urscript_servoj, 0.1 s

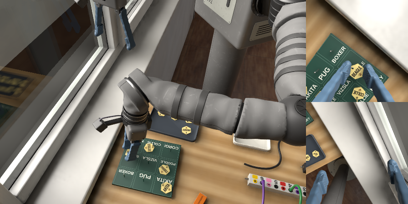R joints 145 -5 -145 93 -37 66 172, 491 0 1087, 0 0 -100, 54 -84 0, 124. L joints 74 55 -81 102 104 -97 -111, 558 302 892, 16 -2 -99, -13 -99 -1, 26. Camera 642 687 1532, -26 -62 -74, -92 39 0
servoj([2.5284, -0.0877, -2.5329, 1.6282, -0.6444, 1.1465, 3.0099]) # right
rq_move(0) # right
servoj([1.2954, 0.9635, -1.4176, 1.7796, 1.8117, -1.6912, -1.9429]) # left
rq_move(202) # left

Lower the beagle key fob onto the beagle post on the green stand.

servoj([1.2858, 0.9619, -1.4182, 1.7767, 1.7998, -1.6813, -1.9478]) # left
rq_move(209) # left
